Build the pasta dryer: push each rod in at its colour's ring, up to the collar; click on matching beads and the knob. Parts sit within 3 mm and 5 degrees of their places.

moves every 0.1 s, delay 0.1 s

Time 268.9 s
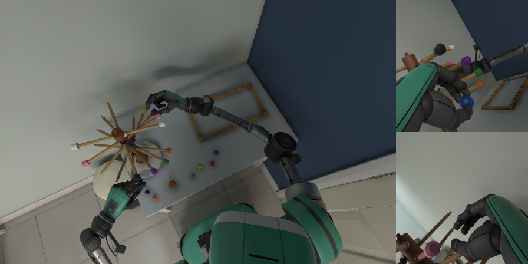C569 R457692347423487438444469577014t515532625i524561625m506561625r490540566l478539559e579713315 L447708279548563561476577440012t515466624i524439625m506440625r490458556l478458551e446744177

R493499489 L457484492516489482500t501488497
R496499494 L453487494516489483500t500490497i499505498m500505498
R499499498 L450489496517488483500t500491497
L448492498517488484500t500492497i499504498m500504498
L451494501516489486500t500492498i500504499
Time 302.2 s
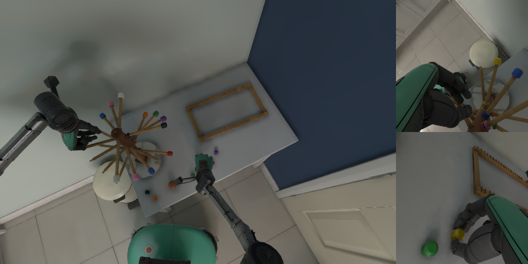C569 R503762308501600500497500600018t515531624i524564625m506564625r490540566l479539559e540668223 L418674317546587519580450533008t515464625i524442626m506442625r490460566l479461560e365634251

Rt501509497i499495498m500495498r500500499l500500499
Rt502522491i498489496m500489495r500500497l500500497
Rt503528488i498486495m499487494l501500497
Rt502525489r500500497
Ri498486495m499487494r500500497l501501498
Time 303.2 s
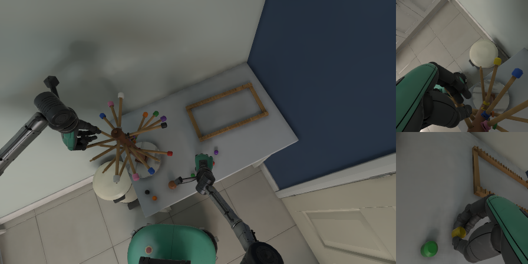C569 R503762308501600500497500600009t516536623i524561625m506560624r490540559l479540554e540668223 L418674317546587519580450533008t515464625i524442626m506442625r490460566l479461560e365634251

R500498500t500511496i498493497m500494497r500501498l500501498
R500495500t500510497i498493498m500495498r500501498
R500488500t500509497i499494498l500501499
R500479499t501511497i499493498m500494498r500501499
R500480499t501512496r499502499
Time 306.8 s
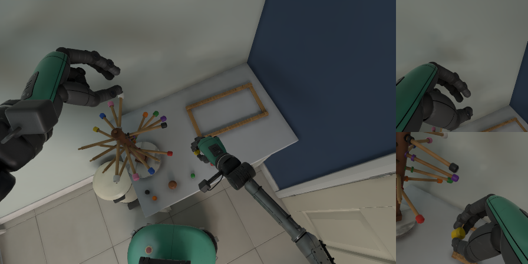C569 R501697307467594511459475588011t515534624i524560625m506560625r490543556l478542551e574635214 L467580306551577539532524409014t515468625i524439626m506439625r490460566l479461560e377593256

Ri498492497m500494497
L500501500
Rt501511496i499492497m500495497
hold
hold
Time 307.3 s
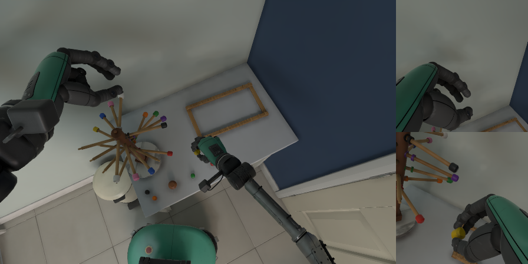C569 R501697307467594511459475588011t515534623i524560625m506560624r490543556l478542551e574635214 L467580306551577539533524409014t515468625i524439626m506439625r490460566l479461560e377593256

R500501500t501515495i498491497m500493497e500505498 L500501500
R500504500t502517495i498490497m499492497e500512497 L500504500e504509503
R500510499t502517494i498490496e499518496 L501510500e507520505
R500516500e499523496 L501516500e508528507
R500521500t501514495i498490497e499526497 L500520501e508531507
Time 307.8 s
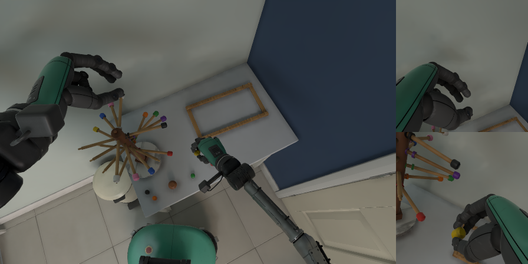C569 R501700307467594511459475588010t515535623i524560625m505559624r490543556l478542551e573639213 L467583306551577539533524409014t515468625i524439626m506439625r490460566l479461560e378597257

R500525500t501513496i498491497m501494497e499529498 L500525501e507535507
R500524500t501512496e499529498 L500525500e507534506
R500521500e500527498 L500521500e507529505
R500519500t501511496i498492497e500525499 L500519500e506526505
R500520499m500495498e500525499 L500520500e506527505
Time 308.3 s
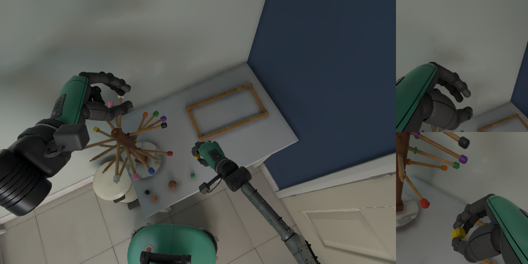C569 R501713307467594511459475588010t515534624i524560625m506560624r490543556l478542551e573653212 L467596306551577539533524409014t515468625i524439626m506439625r490460566l479461560e381615260

R499519500t501511497i498493498e501524499 L500519500e506525505
R500520500t501512496e501524500 L500520500499500501500e506526505
R500522500t502513496i498492498m500494498e501525499 L500522500e506528506
R500522500i498492497e500526499 L500522501500500500500e506529506
R500520500t501512496e501524500 L500520500e505527505
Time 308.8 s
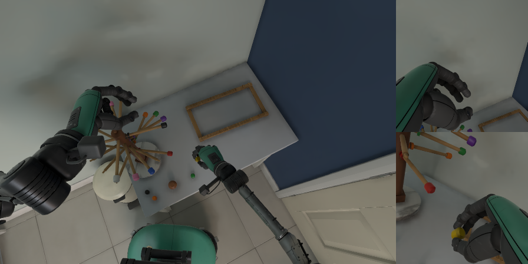C569 R501724307467594511459475588011t515534624i524560625m506560625r490543556l478542551e573667212 L467607306550578538532524408014t515468625i524439626m506439625r490460566l479461560e384629263

R500520500e501524500 L500520500e505526506
R500520500t501511497m499495498e501525500 L500521500e506527506
R500521500e501525500 L500521500e506528506
R500520500e501524500 L500521500e507527507
R500521500i499493498m500496498e501524500 L500521500e507527507
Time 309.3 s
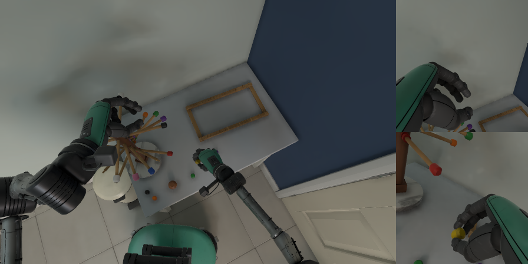C569 R501735307467594511459475588011t515534624i523560625m505559625r490543556l478542551e574680212 L467619307551577538532524408014t515468625i524439626m506439625r490460566l479461560e387644266

R500521500t501510497e501524500 L500520500e507527507
R500520500e501524500 L500520499e508527507
R500518500t500509497i499494498m501497498e502524500 L500519499e509526507
R500518499t500508498e502524500 L500518499e510527508
R500515500e503524500 L500514499e512524508
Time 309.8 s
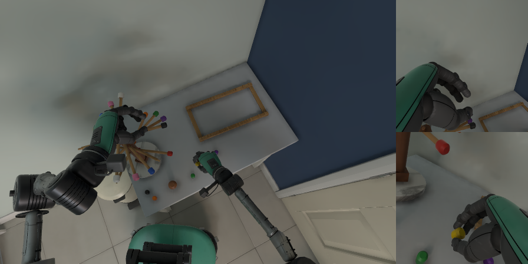C569 R501746307467594511459475588011t515534624i524560625m506560624r490543556l478542551e574693212 L467629306551577538533524409014t515468625i524439626m506439625r490460566l479461560e391659270

R500509500t501509498e502519499 L500509499e512519506
Re500511498 L500504498e511512504
R500499500 L500499498e506505501
Rt501508497m500497499
R499501499t501507497i498495498
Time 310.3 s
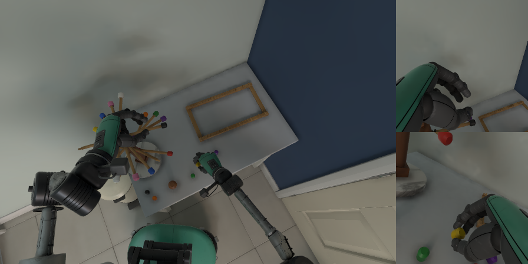C569 R501749307467594512459475588011t515534624i524560625m506560624r490543556l478542551e575701211 L467632306551577538532524409014t515468625i524439626m506439625r490460566l479461560e397667273

Rt501506498
R499501500500500501500t501508498
R493488498503502507500t502515495i499491497m500494497 L490512507501504494500e476518497
R484469494507505516500t502518494i499490497m499493497 L477527515503511486500e452546489
R476459490509506522500t502517494 L464536518504514482500e444566479
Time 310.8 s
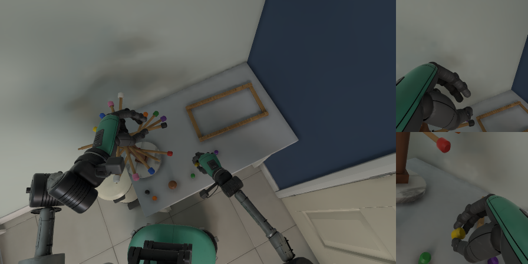C569 R499745306461591515463469588011t515534624i524560625m506560624r490543556l478542551e575700210 L465635308556574537530523407014t515468625i524439626m506439625r490460566l479461560e393669272

R471459489510506524500t502515495 L458537517503515482500e449570468
R471463488511505525500t501514495 L457535515503514484500e456563460
R474466487512505525500t501513496i498491497m501494498 L458533514503512485500
R478471486512504525500t501512496i498492497m501495498 L457532512502511486500
R481474487513503524500t501511497 L456531512501511487500
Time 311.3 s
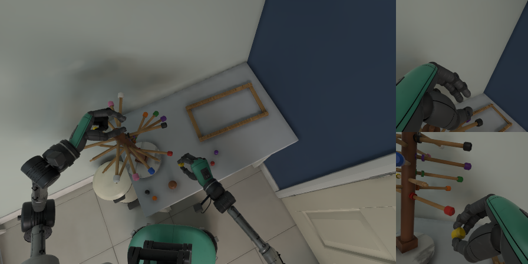C569 R484724301430562536491442581010t515535624i524560625m506560625r490543556l478542551e572709199 L444652316583551523513522403014t515468625i524439626m506439625r490460566l479461560e368702255

R485477489514502524500t501510497i498493497m500496498 L455531512501510488500
R490481490514501524500t501509497 L455531511501510488500
R495484492514500523500i498494498 L456532511501510488500
R499487493515499523500t502510497 L458533511501509488500e509522480
R497491498512499518500t502513496i498493498m500495498 L461535512501509488500
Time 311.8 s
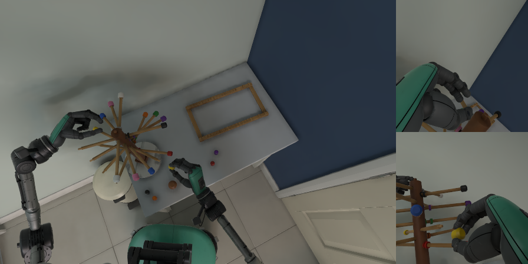C569 R477711297414517548521426564011t515534624i524560625m506560624r490543556l478542551e562722190 L421668321595530507500522403014t515468625i524439626m506439625r490460566l479461560e361718235

R490495503508499512500t502514495i498491497m500494498 L463538513501510487500
R489497505504500506500 L466540515502510486500
Rt501513496 L470543517502510486500
R499501500i499491497 L477546519502510485500
L485547520502509484500
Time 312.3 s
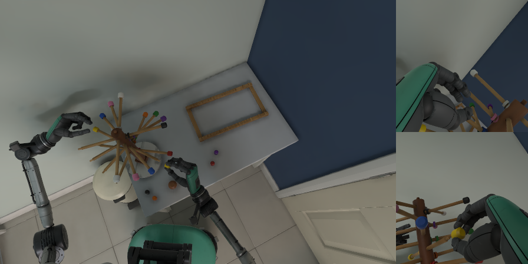C569 R474708297412499548532424556011t516534624i523560625m506560625r490543556l478542551e556727194 L403688329599505490489527404014t515468625i524439626m506439625r490460566l479461560e369725234

L496541516502508486500
Rt501512496i498492497m499495497 L506532509501506490500
Rt501511497m499496498 L512519502501503495500
Ri498493498m500496498 L513507496500501498500
Rt501512496i499492497m500495498 L512500494
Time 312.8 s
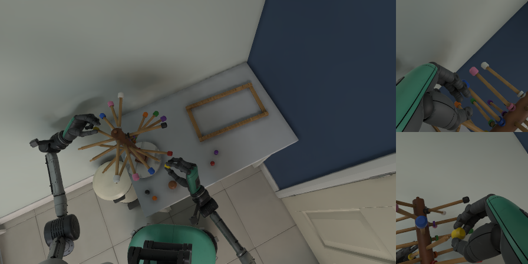C569 R474709298412499548532424557011t516534624i523560625m506559624r490543556l478542551e556727194 L403703334597486480485532406014t515468625i524439626m506439625r490460566l479461560e378723242

L511499494
Rm500496498 L508500496
hold
hold
Rt501513496m500495498
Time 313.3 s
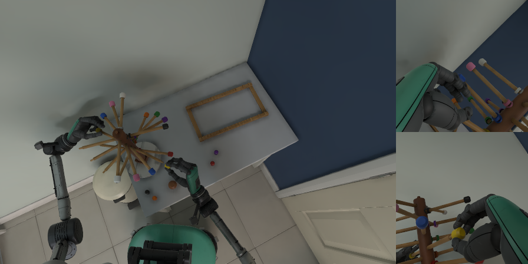C569 R474709297412499548532424557010t515534624i524560624m506560624r490543556l478542551e556727194 L408704331597486479485531406014t515468625i524439626m506439625r490460566l479461560e381726239

Ri498492497
hold
hold
hold
hold
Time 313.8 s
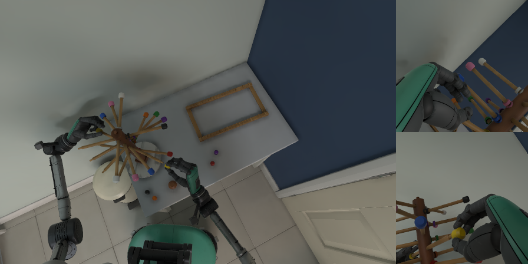C569 R474709297412499548532424557010t515534624i524560624m506560624r490543556l478542551e556727194 L408704331597486479485531406014t515468625i524439626m506439625r490460566l479461560e380726239

hold
hold
hold
hold
hold
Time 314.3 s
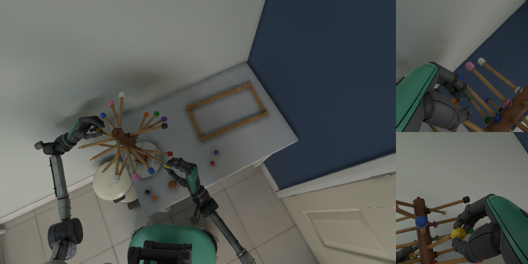C569 R474709297412499548532424557010t515534624i524560624m506560624r490543556l478542551e556727194 L408704331597486479485531406014t515468625i524439626m506439625r490460566l479461560e380726239

hold
hold
hold
hold
hold
